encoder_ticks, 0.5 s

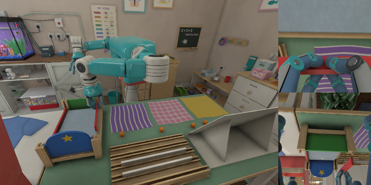R joints 75 39 -52 115 -95 74 141, 396 7 226, 7 55 -83, -62 67 40, 126, tips 0 -73 123, 72 0 123, 0 72 123, -72 0 123. L joints 53 93 -48 124 -81 89 -12, 349 396 164, -6 1 -100, 54 -84 -4, 7, tips 0 10 122, 12 0 122, 0 -10 122, -10 0 122. Torso joints 389. Base. Camera 386 953 546, -38 -78 -50, -91 42 3
2905,2487,1458,3354,965,2891,3648,126,0,-73,123,72,0,123,0,72,123,-72,0,123,2652,3106,1507,3454,1123,3060,1913,7,0,10,122,12,0,122,0,-10,122,-10,0,122,389,0,0,2048

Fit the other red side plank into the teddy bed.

2907,2488,1459,3354,966,2892,3648,126,0,-73,123,72,0,123,0,72,123,-72,0,123,2655,3090,1496,3445,1108,3057,1905,0,0,-22,92,-31,1,70,1,30,72,33,1,73,388,0,0,2048
